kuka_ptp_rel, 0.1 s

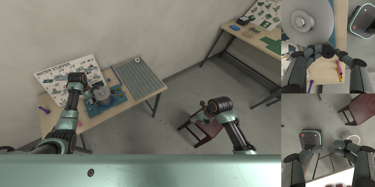R joints -13 32 116 31 -98 99, 351 -347 970, 1 0 -100, 7 -100 0, 26, tips 0 -22 130, 12 21 131, -12 21 131. L joints 18 14 81 13 -99 19, 513 334 954, 0 0 -100, -93 -36 0, 32, tips 0 25 145, 12 -23 147, -12 -24 147. Torso joints 906. Base. Head 0 57. Camera 123 0 1654, 54 0 -84, 0 -100 0

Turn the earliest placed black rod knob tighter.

R: GRIP(26.1)
L: PTP_REL {A1 0.01, A2 -0.01, A3 -0.01, A4 -0.02, A5 -0.01, A6 -2.58}
L: GRIP(23.2)
L: SET_thumb({thumb_x 0.0, thumb_y -1.0, thumb_z 0.0})
L: SET_index({index_x 0.0, index_y 1.5, index_z 0.0})
L: SET_middle({middle_x 0.0, middle_y 1.3, middle_z 0.0})
